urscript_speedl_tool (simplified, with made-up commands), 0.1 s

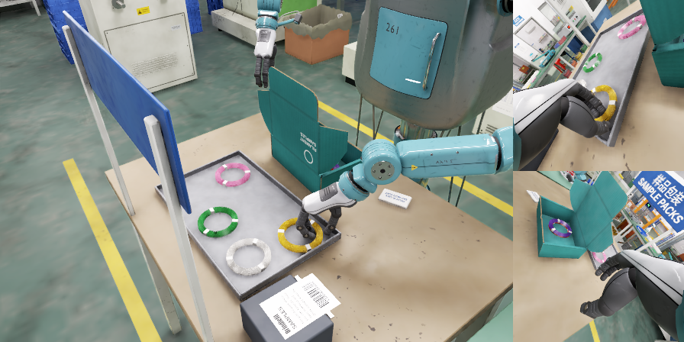R 2 494 1102, 0 100 0, -31 0 -95, 61, tips 15 9 124, 21 85 125, 4 84 125. L 98 636 602, -1 100 0, 100 1 -1, 19, tips 15 -29 125, 21 -62 126, 4 -63 125. Base. Camera 657, -4 61 79, 100 6 0

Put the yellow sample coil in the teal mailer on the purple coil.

right: speedl(in_tool([0.000, 0.000, 0.000, 0.00, 0.00, 0.00]), a=5)
right: rq_move(93)
right: set_thumb([0.000, 0.000, 0.000])
right: set_index([0.000, 0.000, 0.000])
right: set_middle([0.000, 0.000, 0.000])
left: speedl(in_tool([0.000, 0.000, 0.000, 0.00, 0.00, 0.00]), a=5)
left: rq_move(255)
left: set_thumb([-0.003, -0.013, 0.000])
left: set_index([0.000, 0.017, 0.000])
left: set_middle([0.000, 0.016, 0.000])
set_base([0.000, 0.000, 0.00])
